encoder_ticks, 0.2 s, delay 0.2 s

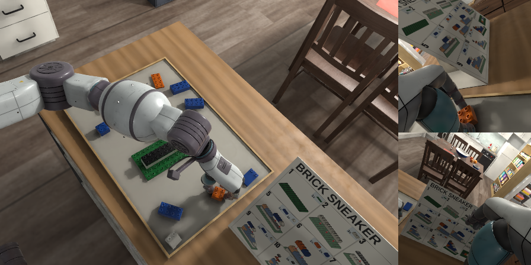R joints 121 67 -38 104 -102 105 -152, 671 -452 365, 0 0 -100, 100 0 0, 119, tips 21 -14 152, 30 130 154, 6 130 155. L joints 109 17 -67 90 65 -68 13, 801 -169 30, 2 -3 -100, -58 82 -4, 15, tips 22 -33 153, 23 -82 155, 8 -55 93. Torso joints 285. Base. Camera 505 -319 848, 37 36 -85, 82 -56 12
3426,2813,1613,3230,887,3244,319,119,21,-14,152,30,130,154,6,130,155,3290,2245,1281,3070,2791,1269,2190,15,22,-33,153,23,-82,155,8,-55,93,285,0,0,2048

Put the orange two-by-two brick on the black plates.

3426,2813,1613,3230,887,3244,319,119,21,-14,152,30,130,154,6,130,155,3297,2245,1286,3070,2796,1262,2190,0,24,-58,145,27,-57,146,9,-54,88,285,0,0,2048
